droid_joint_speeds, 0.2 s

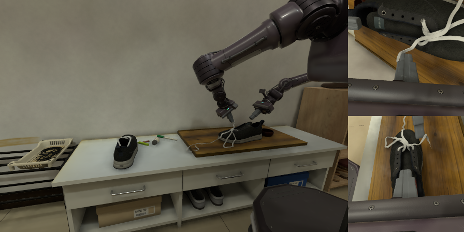R joints 68 37 -99 83 -33 24 -137, 491 -4 556, -6 76 -64, 100 7 0, 0. L joints 45 47 -64 87 -51 -1 121, 521 117 538, 18 -58 -79, -7 80 -60, 0. Torso joints 470. Base. Camera -331 704 808, 94 -25 -25, -25 -97 2

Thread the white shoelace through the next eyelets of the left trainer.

[0.00, 0.00, 0.00, -0.01, 0.00, 0.00, 0.00, 1.00, 0.10, -0.17, -0.03, -0.40, -0.04, 0.12, -0.18, 1.00, 0.000, 0.000, 0.000, 0.00]
